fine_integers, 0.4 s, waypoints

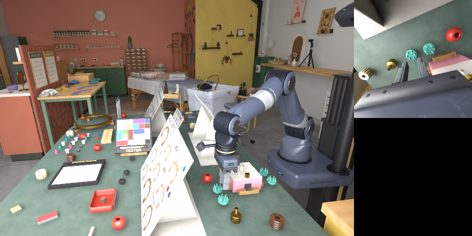R 537 347 83, 0 0 -100, 4 -100 0, 26. Base. Camera 736 997 547, -6 -95 -31, -100 7 -3
53683,34708,8348,31392,586,-36,2638,0,0,0

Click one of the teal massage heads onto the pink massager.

54032,35240,6070,31369,1133,83,2638,2,1,0
